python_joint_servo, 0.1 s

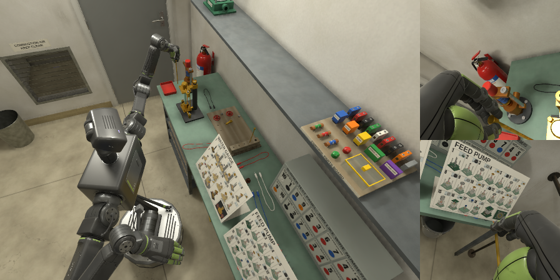R joints 30 94 15 137 -81 93 -132, 303 -313 1206, 0 0 -100, 100 1 0, 96, tips 15 -12 123, 21 106 124, 4 106 125, -13 107 122, -28 104 102. L joints 121 99 -56 73 40 -103 6, 171 787 1276, 3 12 -99, -45 -89 -12, 2, tips 14 -37 124, 24 -53 125, 5 -55 125, -10 -43 56, -22 -42 51. Torso joints 471. Base. Camera 441 -472 2114, -1 60 -80, 100 6 4
right.servo_j([0.531, 1.645, 0.256, 2.399, -1.413, 1.615, -2.303])
right.gripper.move(0.096)
right.move_thumb(0.015, -0.012, 0.123)
right.move_index(0.021, 0.106, 0.124)
right.move_middle(0.004, 0.106, 0.125)
right.move_ring(-0.013, 0.107, 0.122)
right.move_little(-0.028, 0.104, 0.102)
left.servo_j([2.111, 1.730, -0.981, 1.269, 0.702, -1.803, 0.113])
left.gripper.move(0.002)
left.move_thumb(0.014, -0.037, 0.124)
left.move_index(0.024, -0.053, 0.125)
left.move_middle(0.005, -0.055, 0.125)
left.move_ring(-0.010, -0.043, 0.056)
left.move_little(-0.022, -0.042, 0.051)
torso.move(0.471)
base.move(0.000, 0.000, 0.000)

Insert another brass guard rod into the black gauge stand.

left.servo_j([2.107, 1.732, -0.989, 1.281, 0.711, -1.803, 0.127])
left.gripper.move(0.000)
left.move_thumb(0.016, -0.055, 0.117)
left.move_index(0.021, -0.044, 0.121)
left.move_middle(0.005, -0.045, 0.120)
left.move_ring(-0.011, -0.043, 0.056)
left.move_little(-0.021, -0.041, 0.052)
